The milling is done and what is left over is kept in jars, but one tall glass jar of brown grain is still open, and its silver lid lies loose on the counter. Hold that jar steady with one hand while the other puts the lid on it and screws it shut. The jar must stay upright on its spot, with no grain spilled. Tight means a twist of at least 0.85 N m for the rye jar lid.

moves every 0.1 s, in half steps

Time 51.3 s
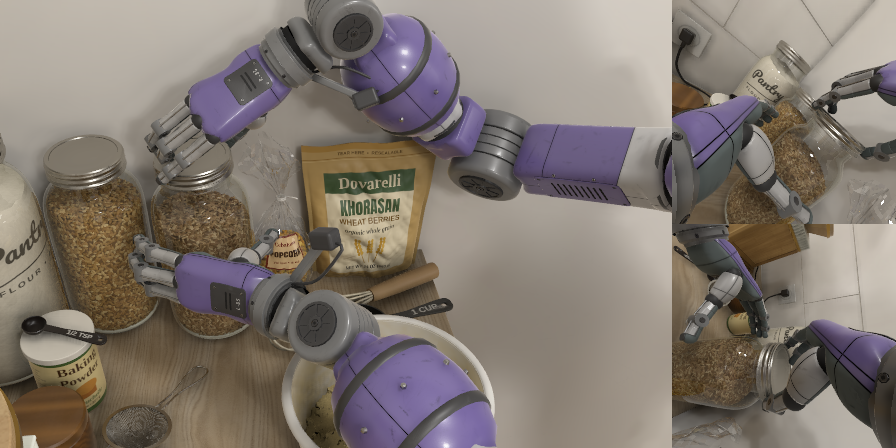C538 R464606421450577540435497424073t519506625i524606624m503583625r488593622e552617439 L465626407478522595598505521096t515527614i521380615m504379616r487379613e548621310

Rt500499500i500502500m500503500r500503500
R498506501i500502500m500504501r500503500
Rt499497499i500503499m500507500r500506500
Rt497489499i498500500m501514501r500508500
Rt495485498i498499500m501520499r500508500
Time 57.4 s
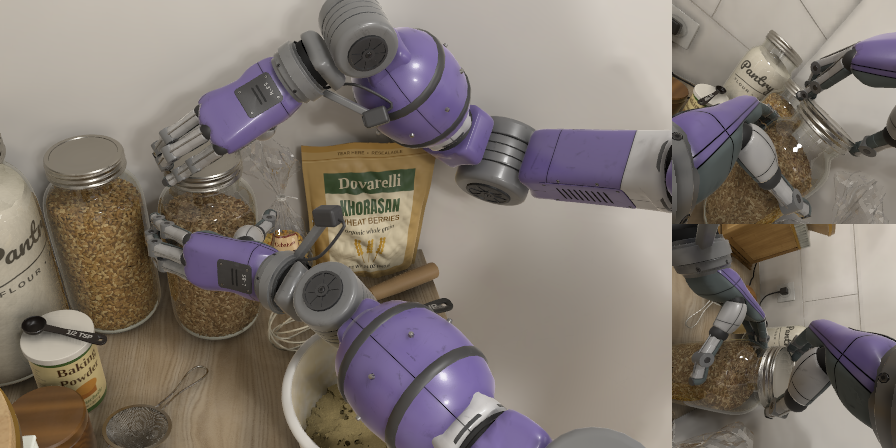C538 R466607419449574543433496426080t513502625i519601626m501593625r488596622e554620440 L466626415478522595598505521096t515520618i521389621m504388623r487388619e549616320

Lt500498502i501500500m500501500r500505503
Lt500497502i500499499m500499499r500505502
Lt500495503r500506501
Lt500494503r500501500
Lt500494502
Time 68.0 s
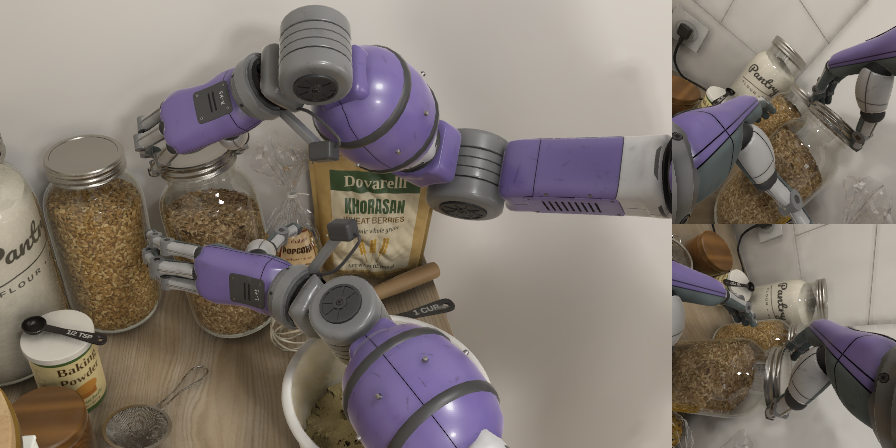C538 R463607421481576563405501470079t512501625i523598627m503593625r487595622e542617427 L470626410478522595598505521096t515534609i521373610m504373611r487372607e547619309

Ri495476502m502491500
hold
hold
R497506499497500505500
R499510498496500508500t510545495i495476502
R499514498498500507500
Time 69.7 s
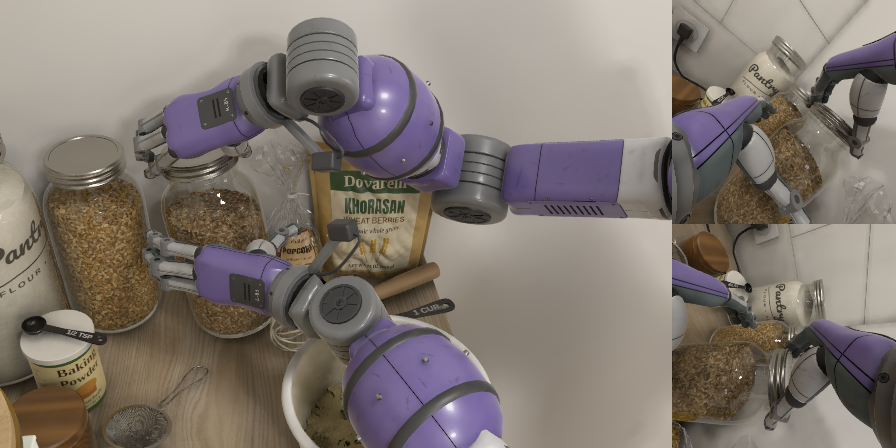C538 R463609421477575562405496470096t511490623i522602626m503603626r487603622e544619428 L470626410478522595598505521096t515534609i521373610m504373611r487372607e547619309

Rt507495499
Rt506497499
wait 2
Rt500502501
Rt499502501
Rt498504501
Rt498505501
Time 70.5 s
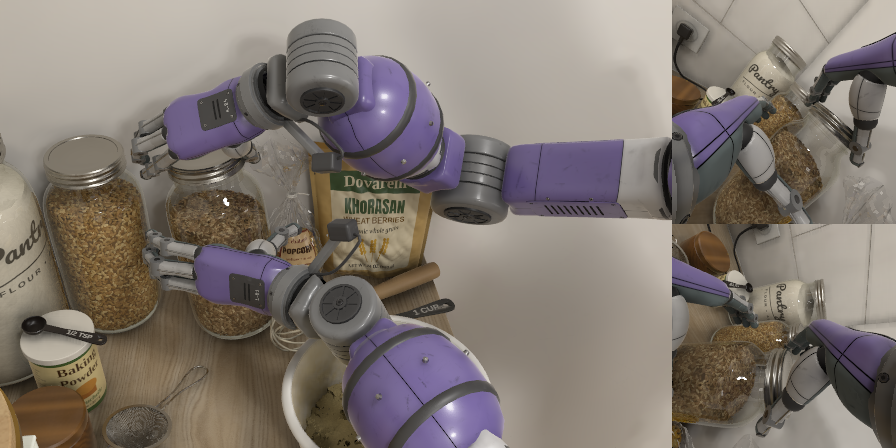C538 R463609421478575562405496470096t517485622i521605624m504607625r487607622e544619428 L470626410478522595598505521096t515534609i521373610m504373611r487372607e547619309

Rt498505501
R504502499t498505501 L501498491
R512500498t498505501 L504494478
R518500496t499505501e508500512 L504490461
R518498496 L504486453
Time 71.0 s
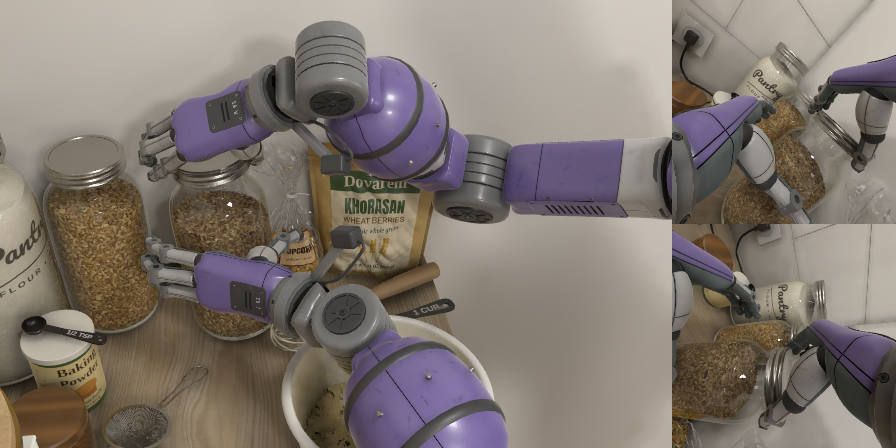C538 R465609420477575562405496470096t517491623i521605624m504607625r487607622e545620429 L471625405478522595598505522096t515534609i521373610m504373611r487372607e546619304

R520498496t498504501 L503484449
R520498496t498502500 L500482452
R520498496t498501500 L495482451e492482448
R518498496t498501500 L491480452
R515492495 L487478452
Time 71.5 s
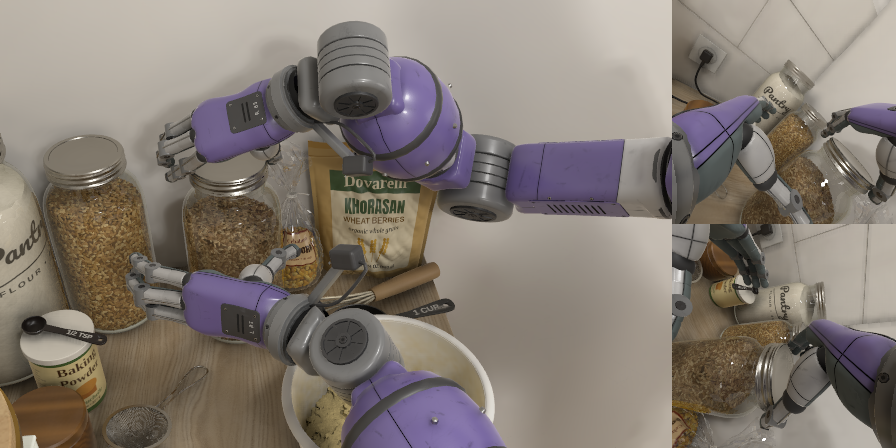C538 R470609419477575562405496470096t514491623i521605624m504607625r487607622e547621431 L470620392478522595598505521096t515534609i521373610m504373611r487372607e545616290

R510478497 L487478452
R506466498t501497500 L487478454
R502458499 L490480461
R500456500t501497500 L491484471
R500458500
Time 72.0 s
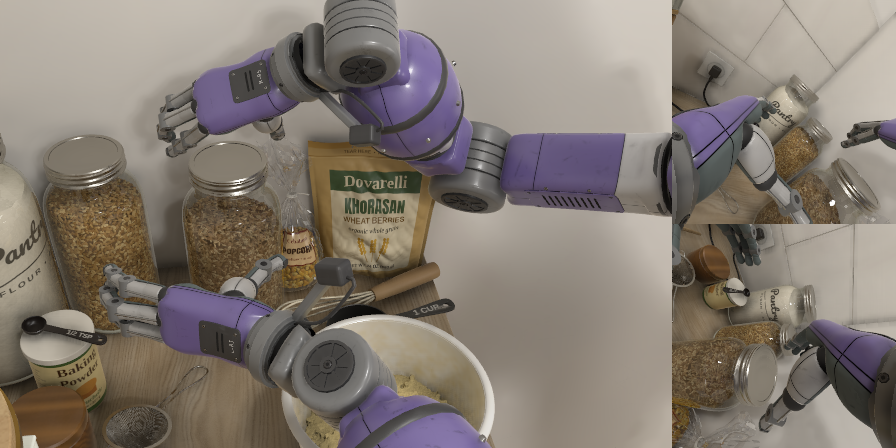C538 R471599419477575562405496470096t515488623i521605624m504607625r487607622e544616430 L467615382478522595598505521096t515534609i521373610m504373611r487372607e544611281

R500470500
R500484500
hold
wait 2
Rt505503501i500503499 L500500500
Rt534524502i501513494m500508499r500503499
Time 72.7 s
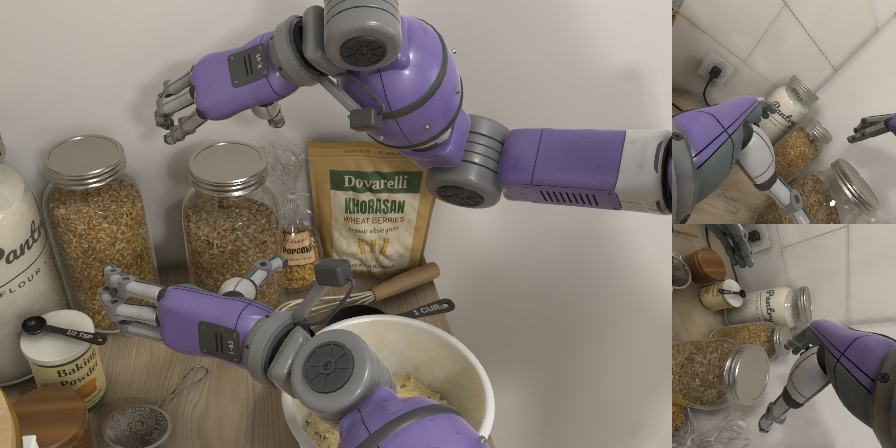C538 R471596419477575562405496470096t516489623i521606624m504607625r487607622e542613429 L467615382478522595598505521096t515534609i521373610m504373611r487372607e544611281

Rt557554489i503522488m501520496r499514494
Rt552579469i505534474m501535486r497524488
Rt514587454i504524481m501531484r496526485
Rt485564462i502514487m500520487r496524482
Rt478534480i501505494m500510491r498514487
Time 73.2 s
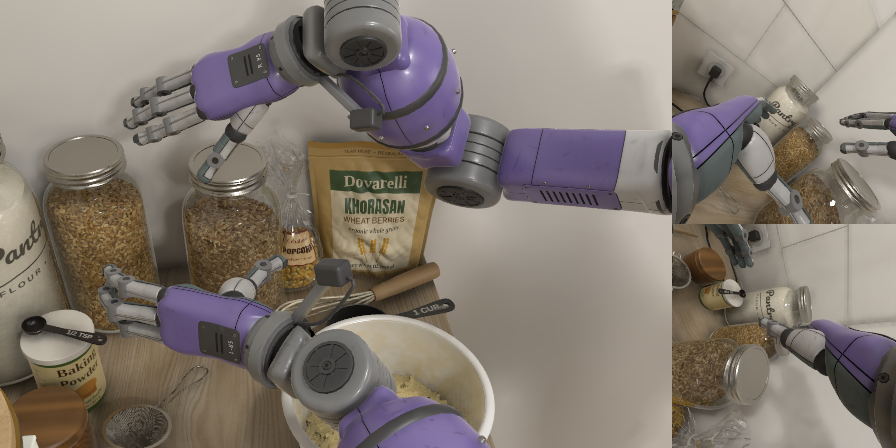C538 R471596419477575562405496470036t571591582i526638603m504646609r483638605e542613429 L467615382478522595598505521096t515534609i521373610m504373611r487372607e544611281

Rt490509496i501501499m500503496r499505494
Rt496497506i502498502m500476515r500491507
Rt491489513i503487510m500420515r503447520
Rt483484515i503482513m501396475r506405496
Rt476483511i501477513m501424441r507412454
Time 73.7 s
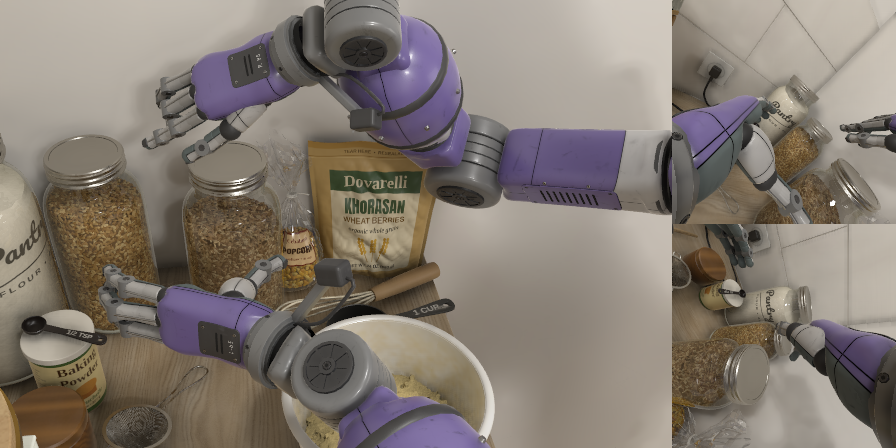C538 R471596419477575562405496470000t551590590i529624615m505568618r482584620e542613429 L467615382478522595598505521096t515534609i521373610m504373611r487372607e544611281

Rt483489505i500486506r509452442
Rt490494501r502491461
Rt497498500i500497500m500500494r499500486
Rt499498501i500501499r499501495
R506504498499502504500t500498500
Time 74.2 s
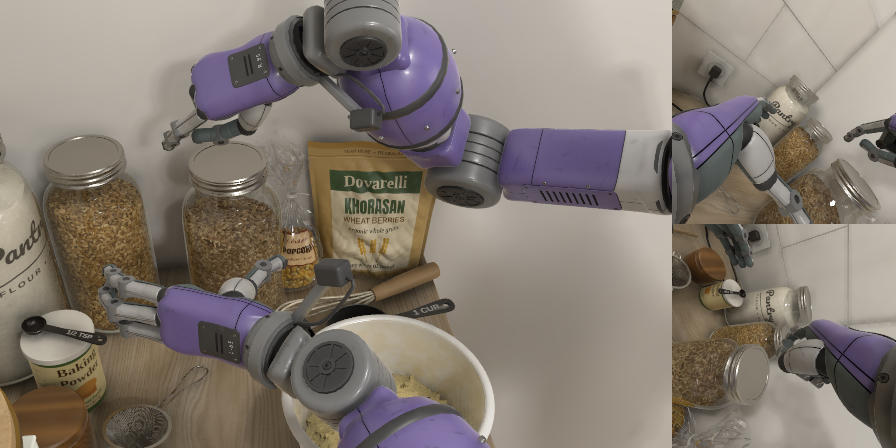C538 R471596419477575562405496470000t533579594i529609622m505540565r490538560e542613429 L467615382478522595598505521096t515534609i521373610m504373611r487372607e544611281

R515508495496504514500i500501500
R524514490495506523500
R532520488493510530500
R536524487492512534500
R536524487491512537500
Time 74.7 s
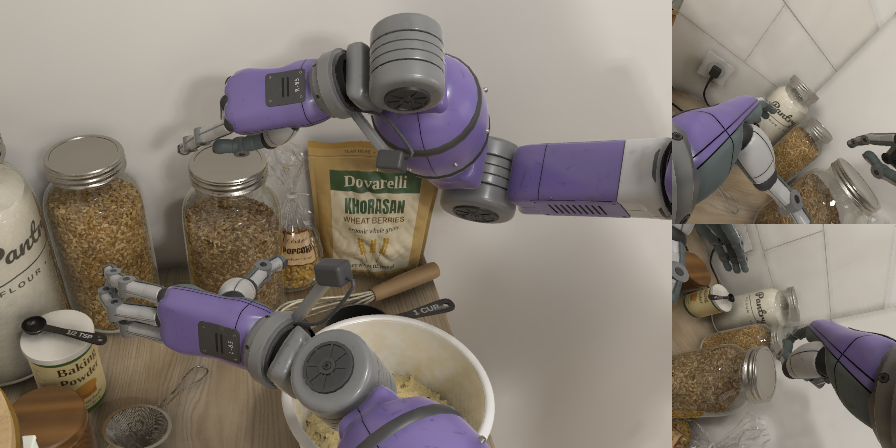C538 R477600416466572560406475477000t533578594i529610622m505540565r490538559e549623433 L467615382478522595598505521096t515534609i521373610m504373611r487372607e544611281

R538524486491512537500
R538524486492512536500
R538524486492512536500
R538526486492512536500
R539532485490514535500
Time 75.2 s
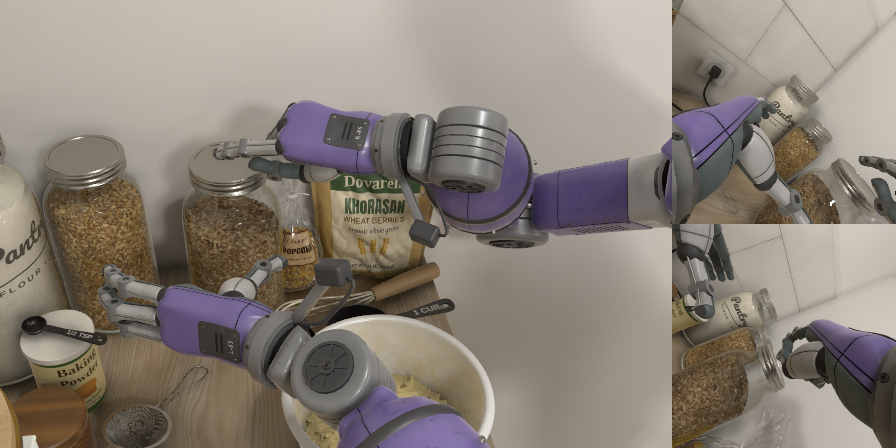C538 R486606413449563559418444489000t533578594i529610622m505540565r490538559e562637435 L467615382478522595598505521096t515534609i521373610m504373611r487372607e544611281

R541536483487516533500
R543544482485516532500
R543554482484518528500e556550478
R542564487481520519500e550546474
R537572490477520507500e540542466
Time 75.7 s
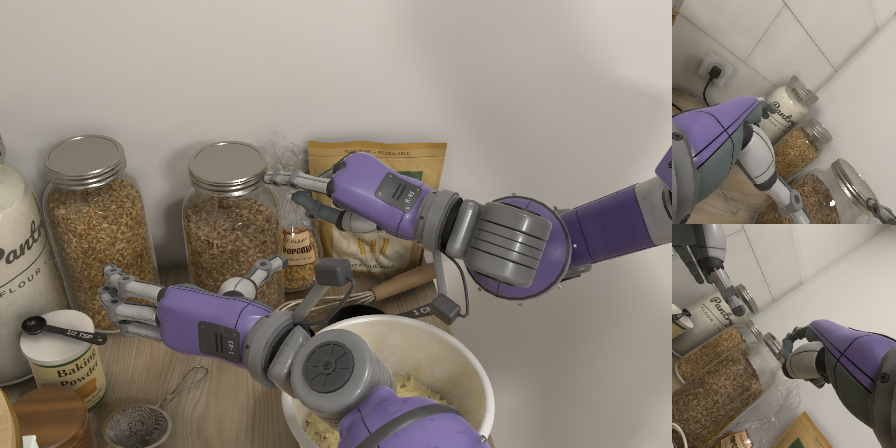C538 R497618409442557558435425510000t533578594i529610622m505540565r490538559e576650431 L467615382478522595598505521096t515534609i521373610m504373611r487372607e544611281

R527576493475518493500e530536463
R518572496476516483500e518526465
R515570500473512475500e511522467
R511568501475510472500e515528453
R509564501477510474500e517530447
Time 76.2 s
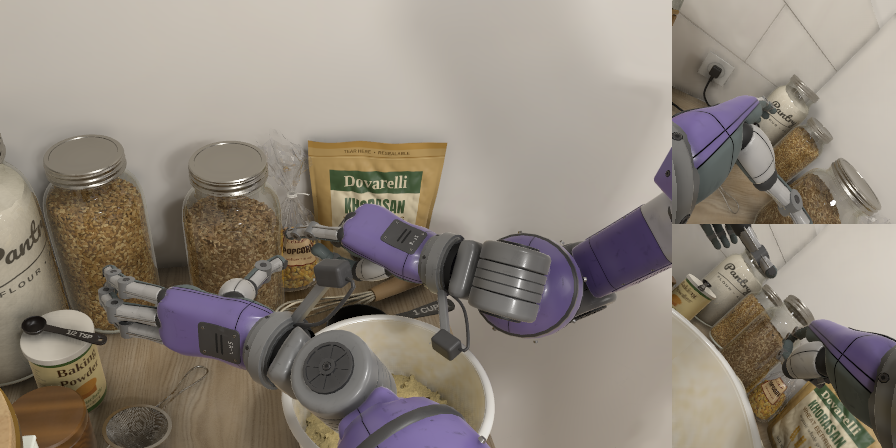C538 R503637408459577549428440534000t533578594i529610622m505540565r490538559e582658422 L467615382478522595598505521096t515534609i521373610m504373611r487372607e544611281

R507558502478510476500e515526449
R507550502481508479500e511522457
R504534501487504485500e509516463
R502522499493502492500e507510475
R500508500497502497500
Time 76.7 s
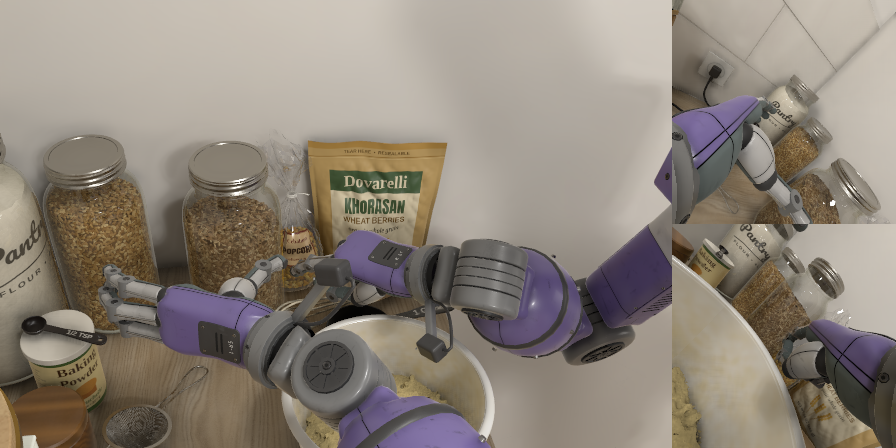C538 R505649407475588539422458546000t533578594i529610622m505540565r490538559e585663411 L467615382478522595598505521096t515534609i521373610m504373611r487372607e544611281

R501502502
hold
hold
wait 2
R500498500
hold
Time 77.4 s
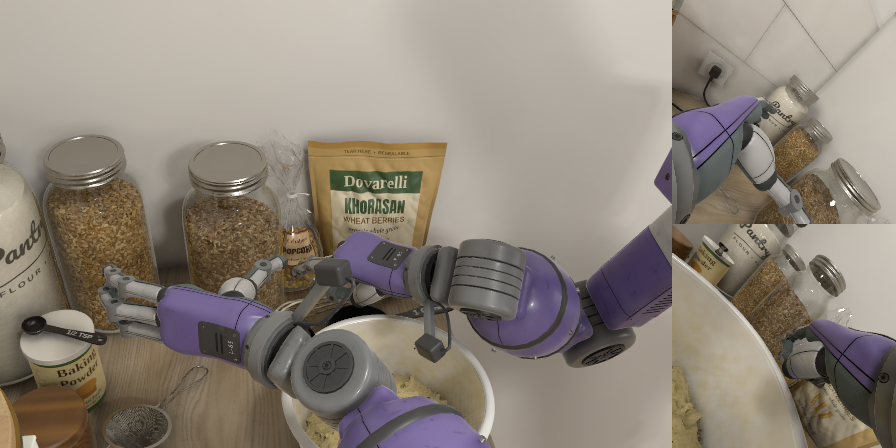C538 R505649408476589539422458547000t533578594i529610622m505540565r490538559e585663411 L467615382478522595598505521096t515534609i521373610m504373611r487372607e544611281

hold
hold
R492500502
R484502503
R480502504
R480502504
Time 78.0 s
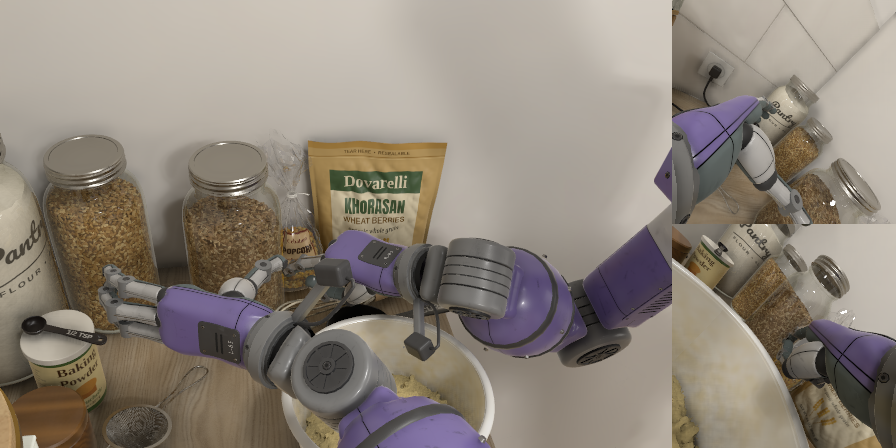C538 R502649408476589539422458547000t533578594i529610622m505540565r490538559e583662411 L467615382478522595598505521096t515534609i521373610m504373611r487372607e544611281

R481500506
R481500506
R480502509i501503499
R476504510i502505498
R474502510
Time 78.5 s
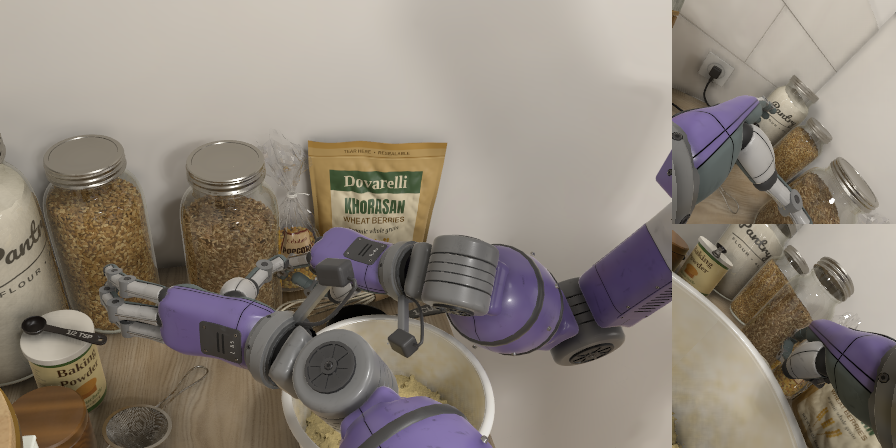C538 R498649409475589539422458546000t533578594i526598625m505540565r490538559e581662410 L467615382478522595598505521096t515534609i521373610m504373611r487372607e544611281

R474502510i503510497
R476502510i503513496
R476502510i503514496
R476502510i503516495
R478502509i503518495
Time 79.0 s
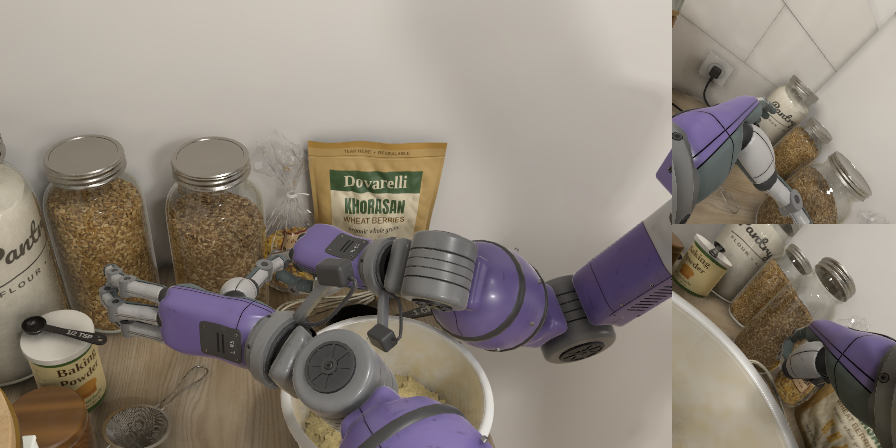C538 R493649411475589539422458547000t533578594i528599624m505540565r490538559e578660410 L467615382478522595598505521096t515534609i521373610m504373611r487372607e544611281

R483502507i503518494
Ri504520492
R499502503i503518492
R504502501i503517493
R508500498i502514494
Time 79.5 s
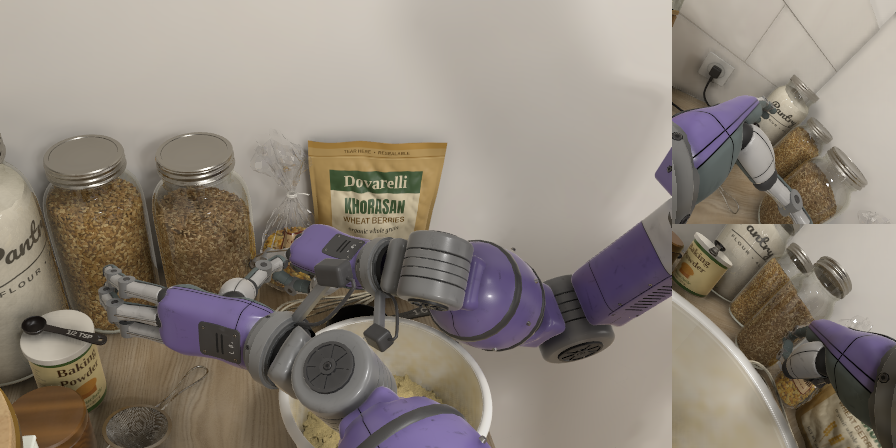C538 R493650411476589539422458546000t533578594i530615620m505540565r490538559e578660410 L467615382478522595598505521096t515534609i521373610m504373611r487372607e544611281

R508498498i501512494
Ri500508495
R501498502i500508496
Ri500506496
Ri500505497
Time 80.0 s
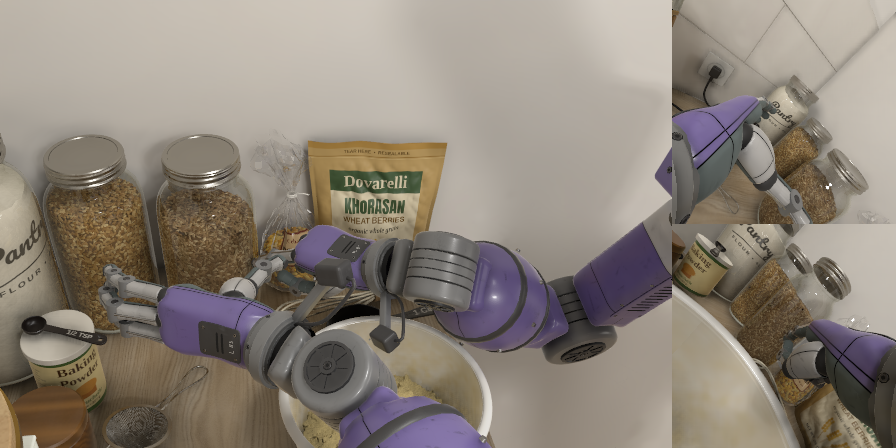C538 R494649411476589539422458546000t533578594i530616619m505540565r490538559e579661410 L467615382478522595598505521096t515534609i521373610m504373611r487372607e544611281

Ri500504497
Ri499504498
R510492497i499503499
R524482490501500502500i499502499
R526464481506496506500i500497501e497498505
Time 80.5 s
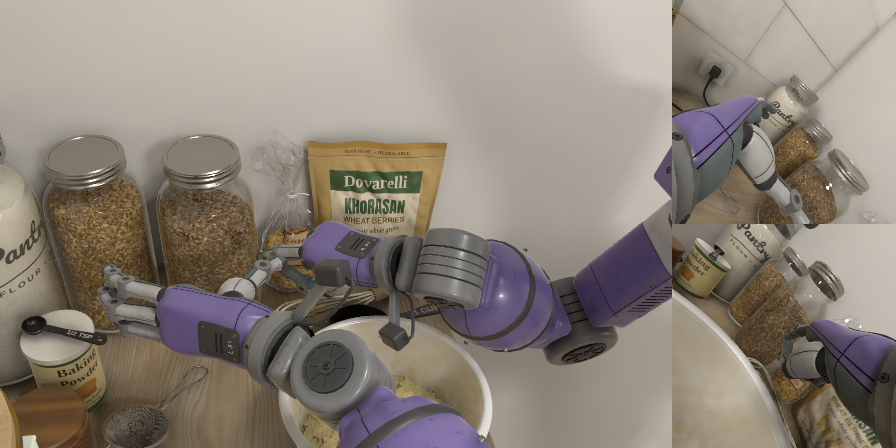C538 R497647410474588539422457546000t533578594i529617618m505540565r490538559e579661410 L467615382478522595598505521096t515534609i521373610m504373611r487372607e544611281

R512442473512492511500i500493503e481490506
R497426471517490514500i500494503
R491424471517488514500i500496502
R485426480518486509500i500498501
R479424488518484505500
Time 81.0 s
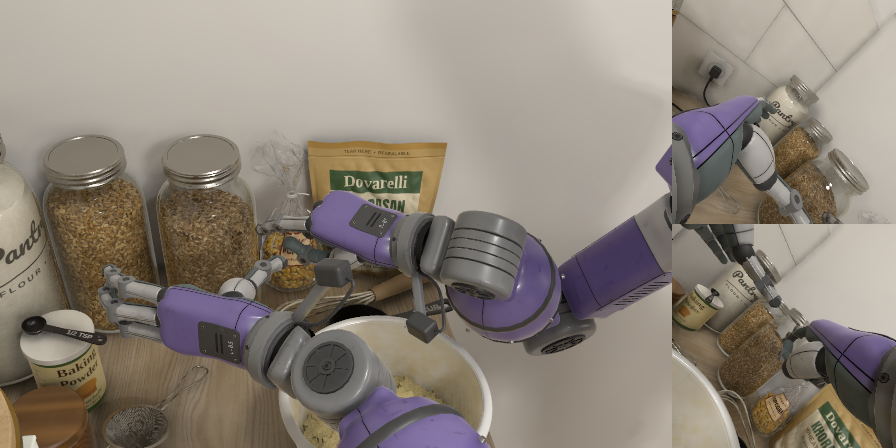C538 R495628404461578548423443530000t533578594i529610621m505540564r490538559e571657411 L467615382478522595598505521096t515534609i521373610m504373611r487372607e544611281

R470426497520478496500
R461430508519474488500e441452525
R457440518519474481500
R458448526518476478500
R457454528516476476500
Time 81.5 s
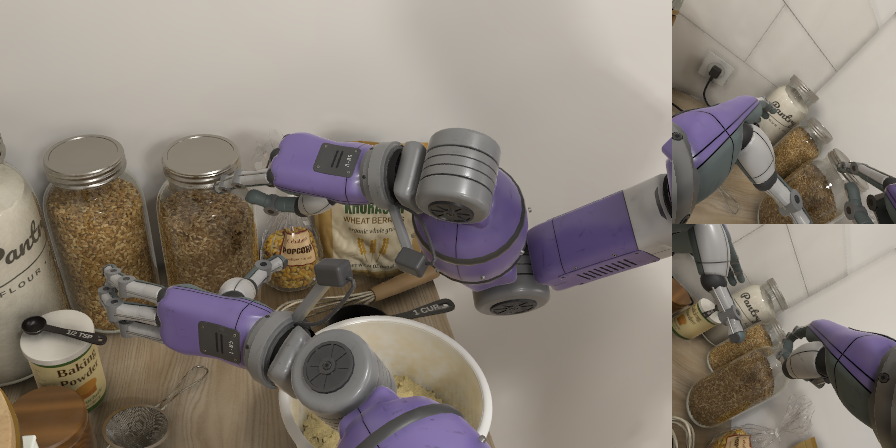C538 R485612407461575553412452503000t533578594i529610621m505540564r490538559e557645415 L467615382478522595598505521096t515534609i521373610m504373611r487372607e544611281

R457458528515476474500
R457462530514478472500
R457464530514478472500
R457462530515476474500
R457464528515476474500
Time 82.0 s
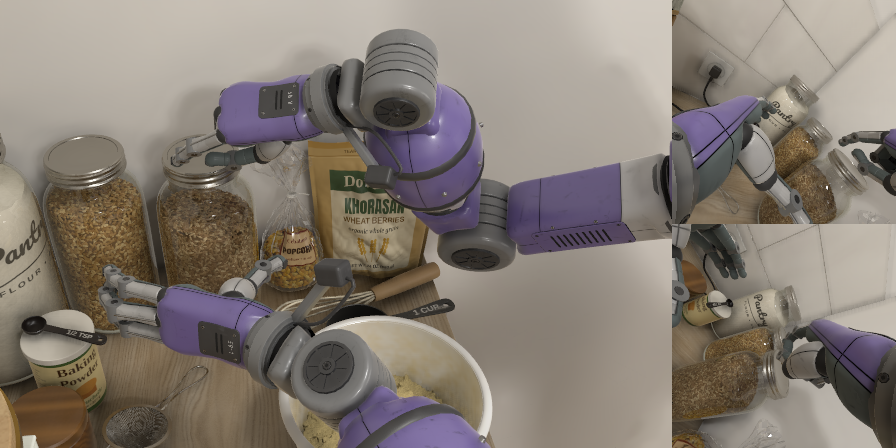C538 R474602415468576556405476479000t533578594i529610621m505540565r490538559e546631420 L467615382478522595598505521096t515534609i521373610m504373611r487372607e544611281

R457464530515478474500
R457464530515478474500
R464468526512478479500
R471474520509482482500
R481482512507490489500
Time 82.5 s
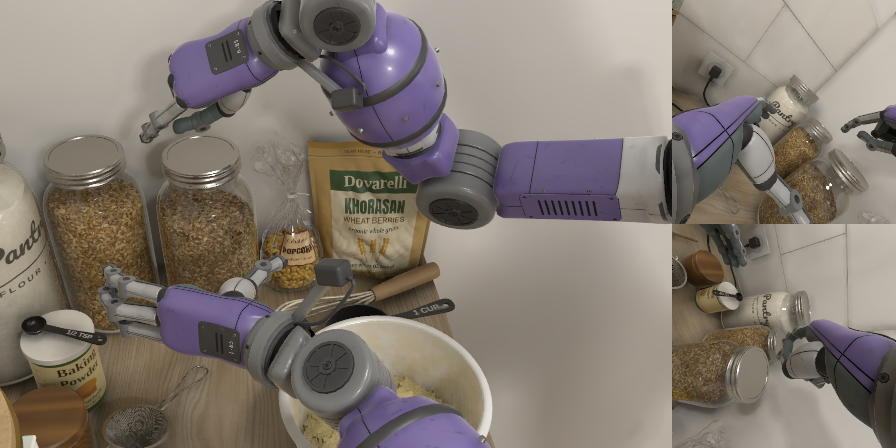C538 R465594422474576560408499461000t533578594i529610621m505540565r490538559e539615422 L467615382478522595598505521096t515534609i521373610m504373611r487372607e544611281

R491492505
R498500501500498500500
hold
hold
hold
Rt500497504i499499500m500500501
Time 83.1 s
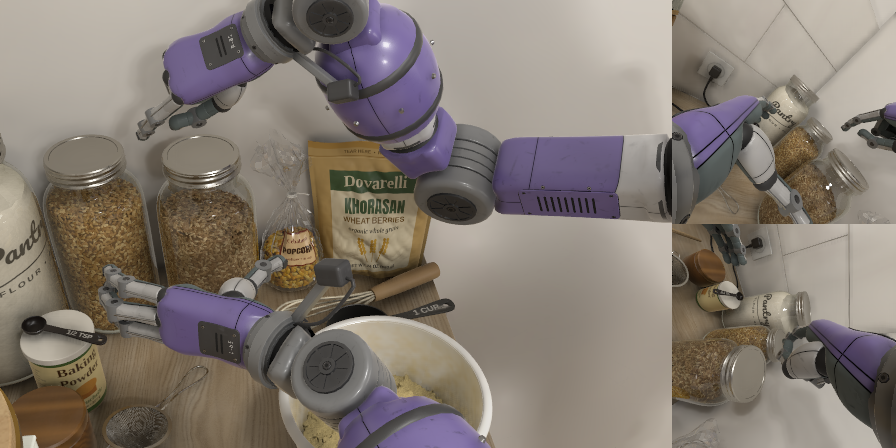C538 R464593422474576560408499460000t533578594i529610621m505540565r490538559e538613422 L467615382478522595598505521096t515534609i521373610m504373611r487372607e544611281

Rt498480520i497498502m500497514r500497508
Rt493452531i494497503m499516546r500502535
Rt488429526i494497503m499544557r498530558
Rt486435510i495497501m499565541r497568551
Rt489455498m499551515r498565526
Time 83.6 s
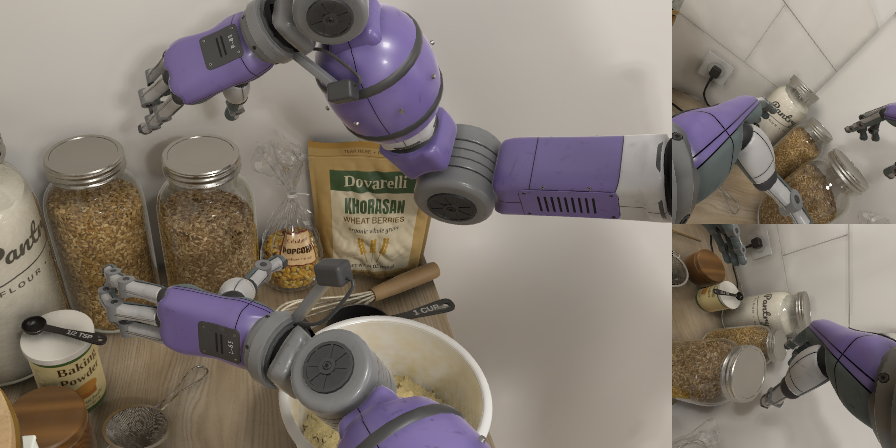C538 R464593422474576560408499460079t519503627i521604625m504589626r487582624e538613422 L467615382478522595598505521096t515534609i521373610m504373611r487372607e544611281

Rt494478495i499500500m500528501r500539503
Rr500514497
hold
R500502500500498500500 L501502504t500496504i500503503m500504503r500504503
R503508501500486500500 L502506520t500495504i500505504m500505504r500505504
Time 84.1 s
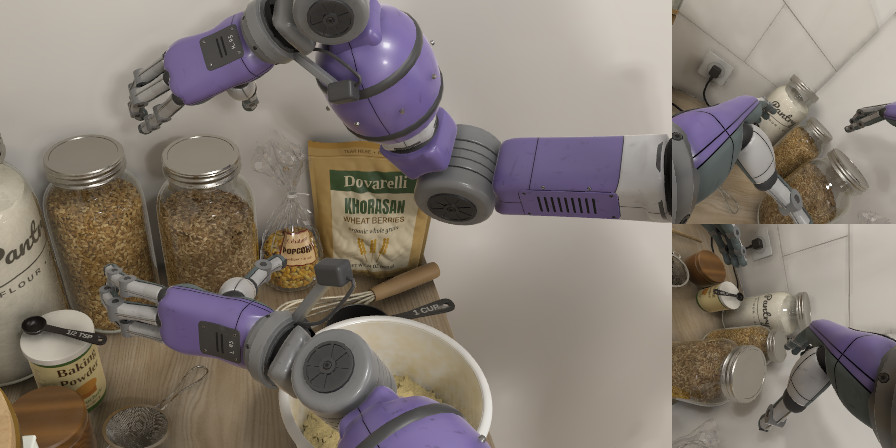C538 R464594422473576560409499459096t516488623i521605624m504606626r487607621e538613422 L467615383478522595598505521096t515532611i521375611m504375612r487374609e544611281

R503516503500476500500 L502510539t500496504i500505504m500505504e496506535
R504520505500470500500 L504516560t500497502i500504503m500503503r500503503e498508553
R504522505500470500500 L505518568m500502502e499514563
R503522501500468500500 L505520570t500498501e503516568
R503530501500468500500 L503524568t500500499i500502501m500502500
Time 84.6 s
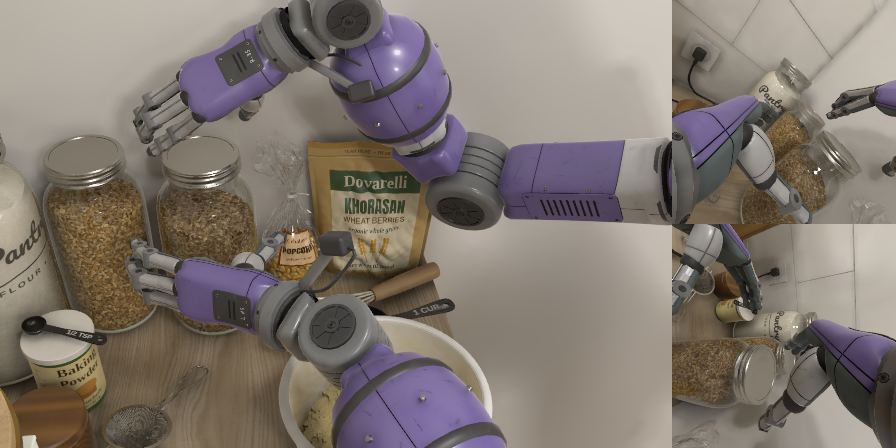C538 R464599422458575550423500436096t516488623i521606624m504606625r487607621e543619427 L468620398478522595598505521096t515527614i521380615m504379616r487378612e544614295

R503532503500472500500 L498526566t500503498i501500500m500501500
R501538504500478500500 L493534563t500501500i500499500m500499500
R501534502500486500500 L490528560t500501500i500499500m500499500
R500528500 L487518552t500498501
R500516500 L490510543
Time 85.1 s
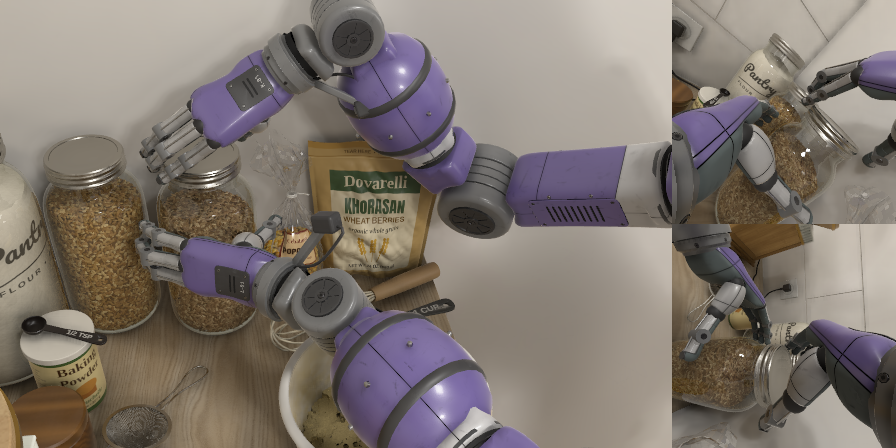C538 R464607422451575544433499426096t516488623i521606624m504606625r487607621e548624430 L466626414479522595598505521096t515527614i521379615m504379616r487378612e547616315

L494504529
hold
L499500503
hold
hold
hold
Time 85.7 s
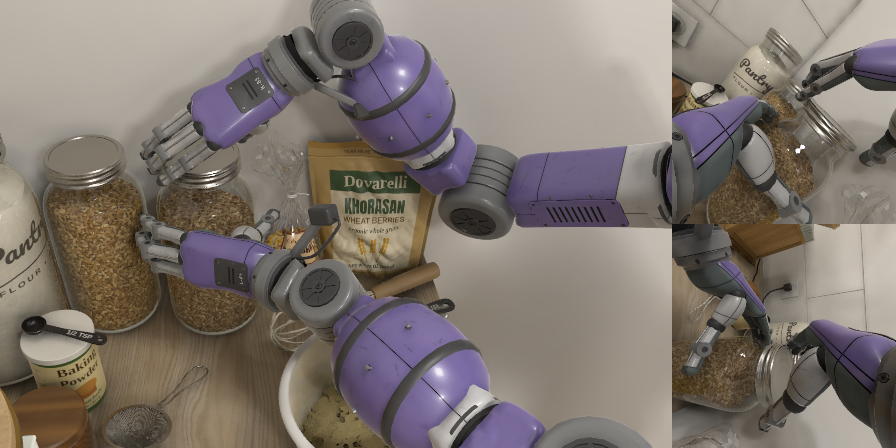C538 R464607422451575544433499426096t516488623i521606624m504606625r487607621e548625430 L465626416478522595598505521096t515527614i521380615m504379616r487378612e549615321

hold
R501500497t499506502i500498501m500498500r500497500
R503502497t499511502i500495501m500495500r500494500
Rr500494500
Rt500505500i500494500m500495500r500494500
Rt500503500i500499500m500495500r500494500
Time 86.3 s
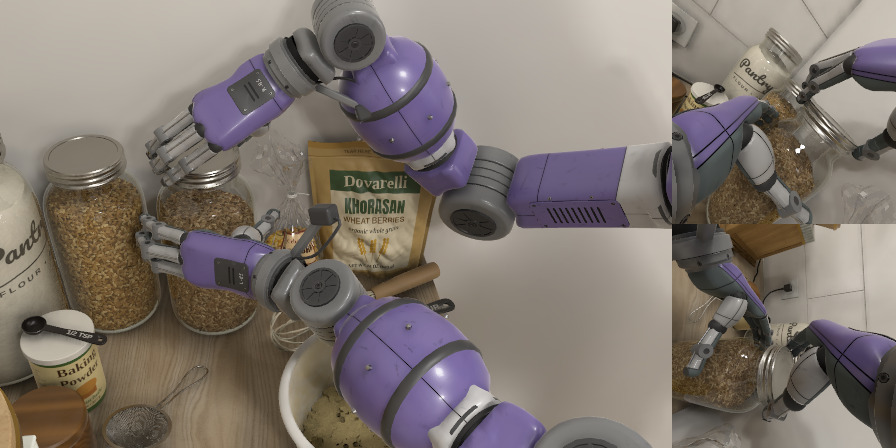C538 R465608422451575544433499426087t515498625i521600625m504601625r487600621e548625430 L465626416478522595598505521096t515527614i521380615m504379616r487378612e549615321

Rt500498500m500495500r500494500
R500504500t500501500i500498501m500501500
R500508500t501518501i500488502m500496500
R499514503t502536498i500478502m500490500
R499514503t503547494i499471501m500485500 L500500500
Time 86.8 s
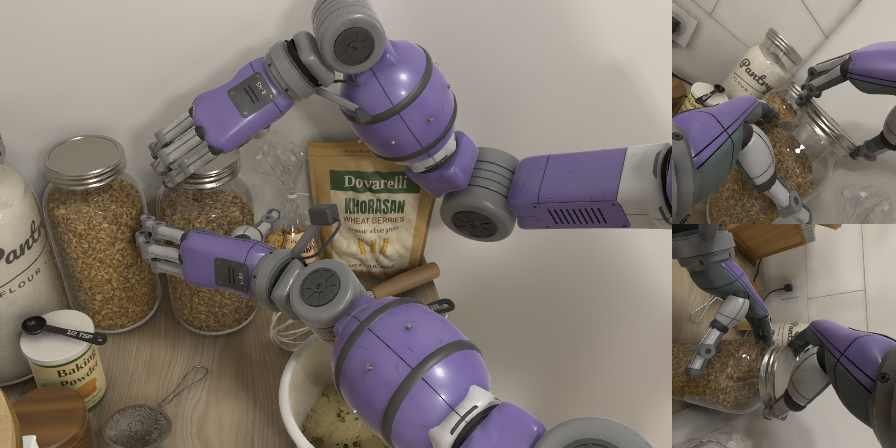C538 R465608422451575544433499426083t514501625i521598625m504599625r487594621e549626430 L465626416478522595598505521096t515527614i521380615m504379616r487378612e549615321

R499516503
R496518501t505546493i500471501m500485500r500499500
hold
Rt507545493
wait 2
Lt500496503i500507504m500505504r500506504
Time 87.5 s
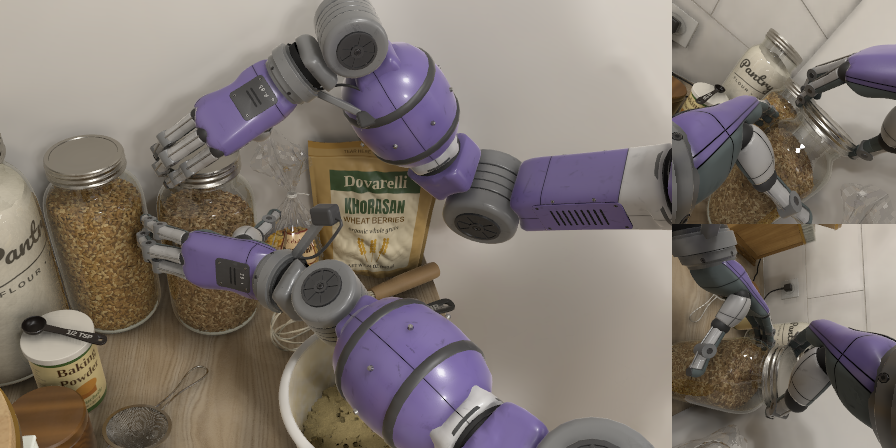C538 R465609422450575544432498426081t512502625i520598625m504599625r487593621e549627430 L466626416478522595598505521096t515527614i521380615m504379616r487378612e549615321

Lt500495503
Li500506504m500505504r500506504
Li500504502m500506503r500505503
Rt508545493 Lt500499501i500504503m500506503r500505503
Lt500498501i500504503m500506503r500505503
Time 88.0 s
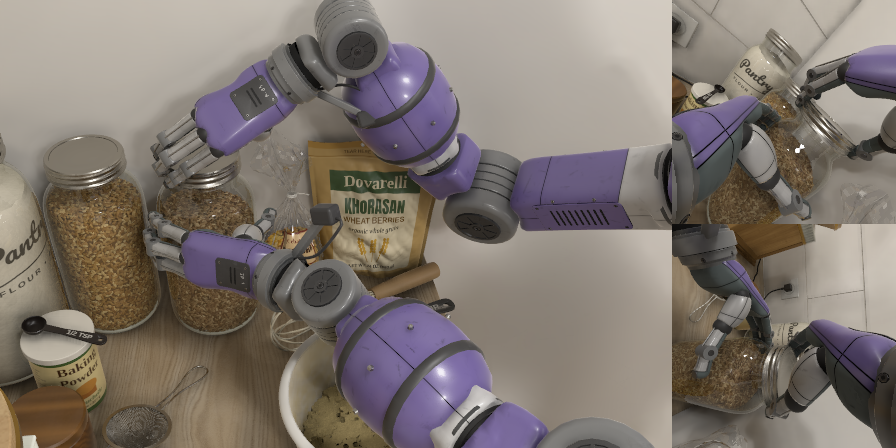C538 R465609422450575544432498426081t513502625i520598625m504599625r487593621e550627430 L466626416478522595598505521096t515521618i521388621m504388622r488387618e549615321

Lt500497502i500504503m500505503r500505503
Lt500496502i500507503m500500501r500505502
Lt500496502i500503501m500499499r500505501
Lt500495503i500502501r500505501
Lr500506500
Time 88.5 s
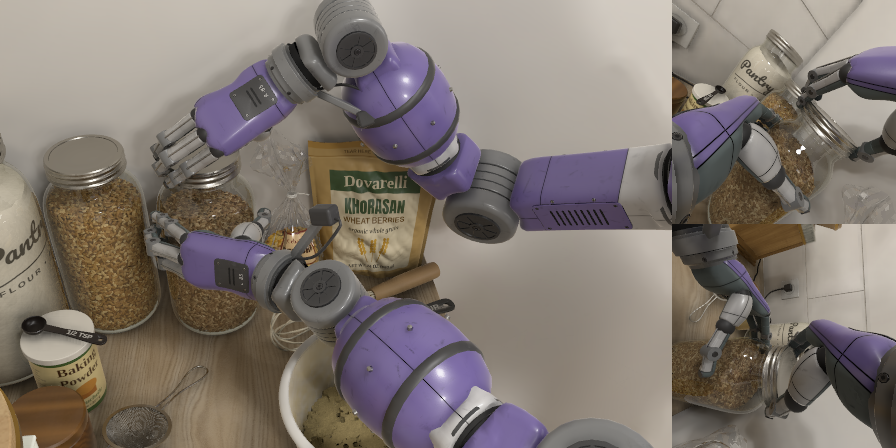C538 R465609422450575544433498426081t513502625i520598625m504598625r487593621e549627430 L465626416478522595597505522096t515516621i521392623m504389623r488395621e549615320

Lt500495502r500506500
Lt500494502r500500501
Lr500499501
Lt500498500i500504501m500501500r500501501
Lt500495501i500507502m500502500
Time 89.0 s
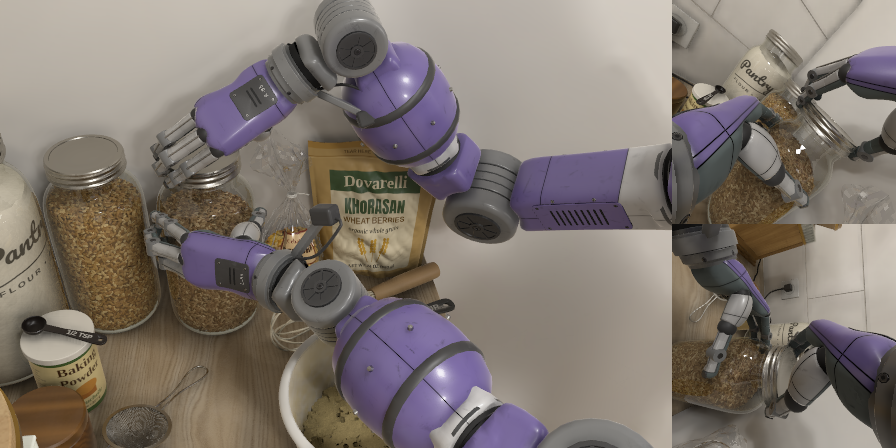C538 R465609422450575544433499426081t513502625i520598625m504598625r487593621e549627430 L465626416478522595598505522096t515511623i521391623m504389623r487395622e549615320

Rt509545493m499485500
Lt500491503i499510504m500505503
R496516501499506498500 Lt500490503r500503501
R496516501499514498500 Lt501488503i499511504m500505502
R494516500499524496500 Lt501486503i500511503
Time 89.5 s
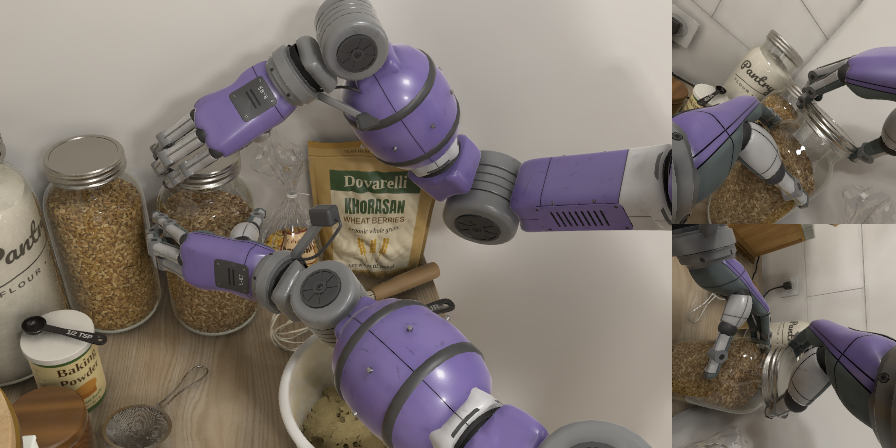C538 R465609421452575546430498429081t513502625i519599625m503599625r487593621e549627430 L465626415478522595598505522096t515511623i521393624m504392625r487396622e549615320

R492516502499530496500 Lt501485503i500512503
R492516502499534498500 Lt501484504i500512504
R494516502499534498500 Lt501482504i499512504
R492518502499532498500 Lt501480504i499513503m500504500
R492518502499530498500
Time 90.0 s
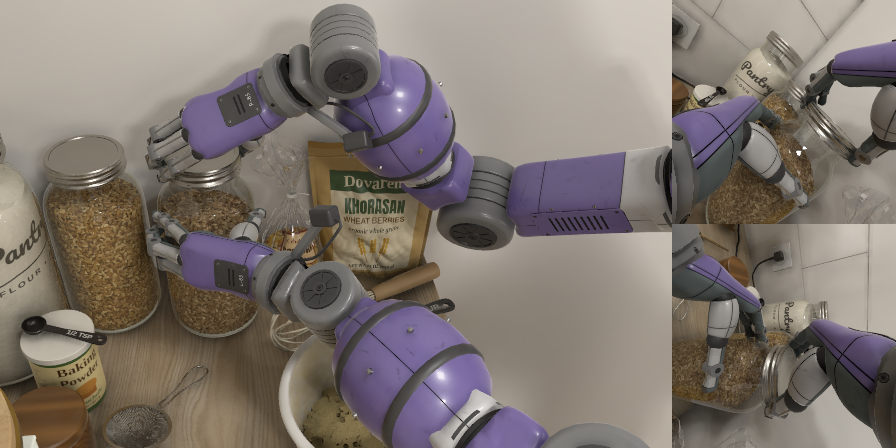C538 R465609421466575557413498451081t513502625i519599625m503599625r487593621e546626425 L465626415478522595597505522096t515511623i522394624m504393625r487397622e549615320

R494518502501522497500
R495518504
R495518506499504496500
hold
hold
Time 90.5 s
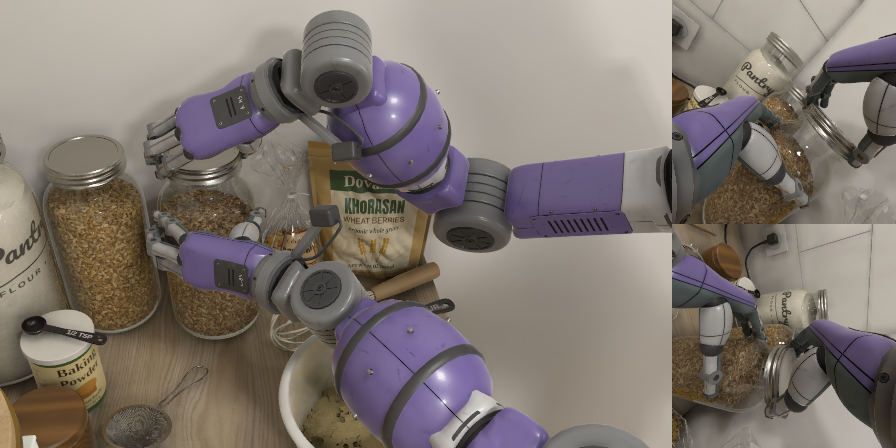C538 R465609421472575560408498460081t513502625i519599625m502599625r487593621e544625423 L465625415478522595597505522096t516512623i522395624m504394624r487397622e549615319

Re506500513 Lt500478505m500503501
R495518504e513484536
Re519470555
Re521462560
Re520458557 Lt498478504r501502500
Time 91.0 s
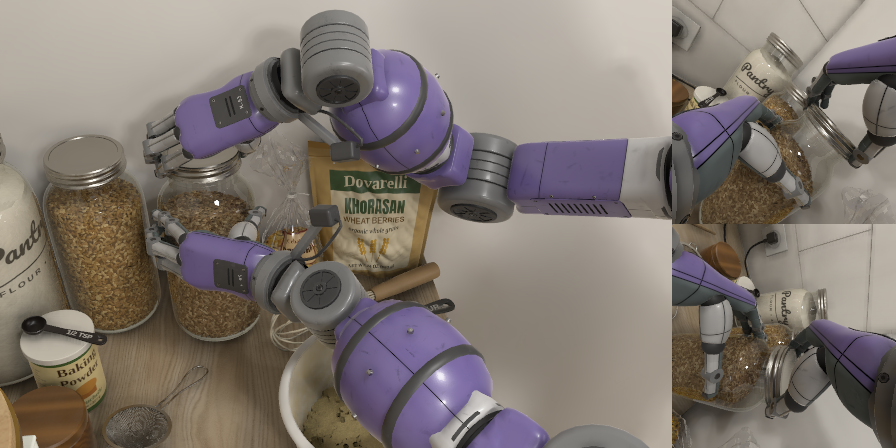C538 R465609421472575560408498460081t512502625i519599625m502599625r487593621e547619432 L465625414478522595597505522096t517513623i522395624m504394625r487397622e549615319

Re520456550
Re520454544
Re519452540
R496520501e518452536 Lt496477504i497513503r500503501
Re516454531 Lt498479505i498513504m500505501
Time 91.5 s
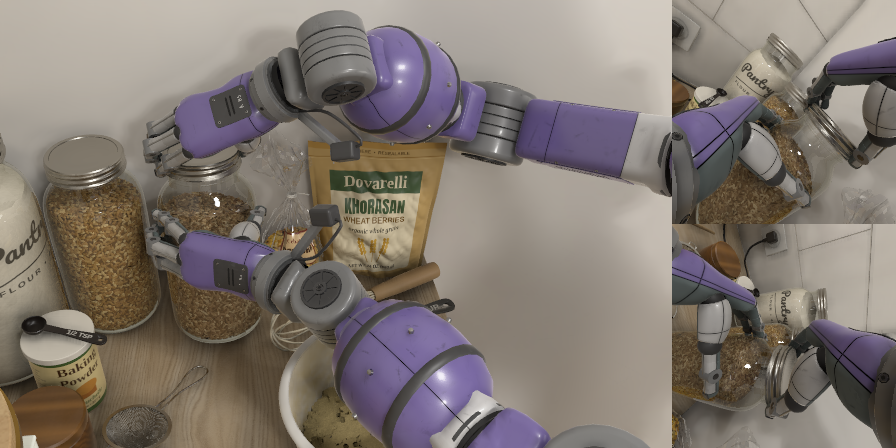C538 R465609421473575560408499460081t512502625i518599625m502598625r487593621e551607443 L465625414478522595597505522096t517512623i523395624m504394625r488397622e549615319

R494506506500500500500t505546493m502486500 L495504506500500500500
R494506506
hold
Lr500502500
R497508505499500498500
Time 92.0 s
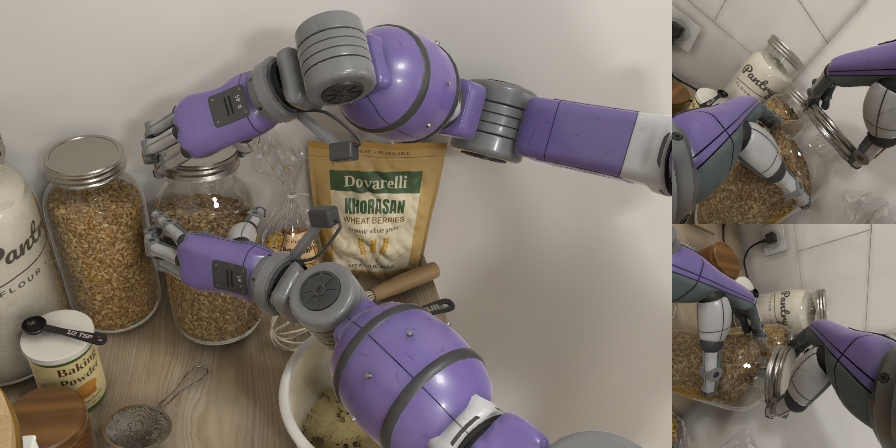C538 R464608421472575560408498460081t513502625i520599625m504599626r487593621e551607443 L465624413477522595597505522096t517513623i522395625m504394625r488397622e548615318

Lt499480505i499511503
Lt499491502i499505501m500502500r500501500
Lt500500501i500499500m500499500r500500501
Lt500501500r500499501
Lt500501500i500498500m500498500r500498500
